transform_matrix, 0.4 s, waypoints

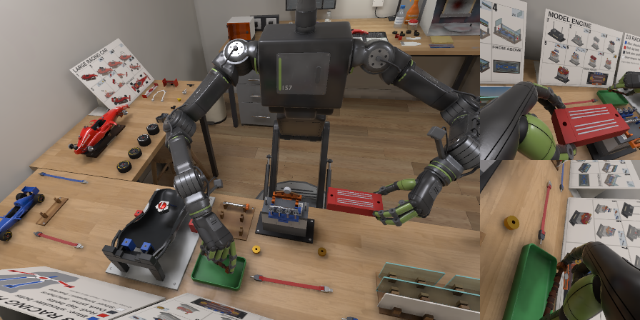R 632 -179 62, 40 -13 -91, 38 92 4, 59, tips 15 -4 125, 15 95 125, 6 45 63, -10 42 56, -22 42 51. L 472 220 174, -4 -80 -59, -100 5 0, 50, tips 14 -14 124, 24 -79 125, 6 -79 125, -10 -43 56, -22 -42 51. Base. Camera 950 29 751, -70 -23 -68, -22 97 -10
right matrix: -0.834 0.384 0.396 0.632 0.364 0.923 -0.126 -0.179 -0.414 0.039 -0.910 0.062; gripper: 0.059; thumb: 0.015 -0.004 0.125; index: 0.015 0.095 0.125; middle: 0.006 0.045 0.063; ring: -0.010 0.042 0.056; little: -0.022 0.042 0.051
left matrix: -0.025 -0.999 -0.042 0.472 -0.591 0.049 -0.805 0.220 0.806 0.005 -0.592 0.174; gripper: 0.050; thumb: 0.014 -0.014 0.124; index: 0.024 -0.079 0.125; middle: 0.006 -0.079 0.125; ring: -0.010 -0.043 0.056; little: -0.022 -0.042 0.051
base: 0.000 0.000 0.000

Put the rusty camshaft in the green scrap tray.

right matrix: -0.834 0.384 0.396 0.633 0.364 0.923 -0.127 -0.178 -0.414 0.039 -0.909 0.048; gripper: 0.044; thumb: 0.015 0.010 0.126; index: 0.016 0.083 0.127; ring: -0.011 0.042 0.057; little: -0.021 0.041 0.052
left matrix: -0.025 -0.999 -0.042 0.473 -0.591 0.049 -0.805 0.220 0.807 0.005 -0.591 0.174; gripper: 0.035; thumb: 0.018 -0.050 0.114; index: 0.022 -0.059 0.121; middle: 0.005 -0.061 0.121; ring: -0.011 -0.042 0.056
